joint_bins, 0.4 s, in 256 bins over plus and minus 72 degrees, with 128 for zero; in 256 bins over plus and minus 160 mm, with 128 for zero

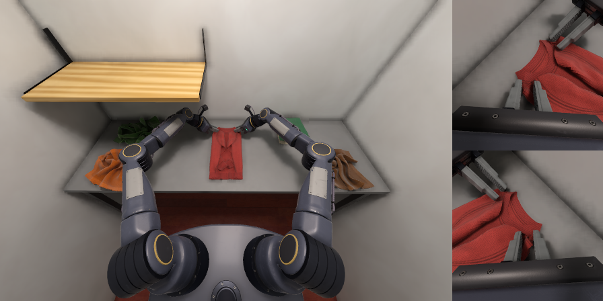R joints 23 82 62 48 -47 52 -51, 719 -68 818, 29 65 -70, 88 -47 -7, 19. L joints 23 84 66 47 -51 54 -51, 720 65 818, 28 -65 -70, -88 -46 7, 20. Torso joints 463. Base. Head 0 52. Camera 49 0 1469, 61 0 -79, 0 -100 0

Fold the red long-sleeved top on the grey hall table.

129 127 127 132 128 125 130 14 129 127 128 131 128 126 129 14 128 128 128 128 128 128
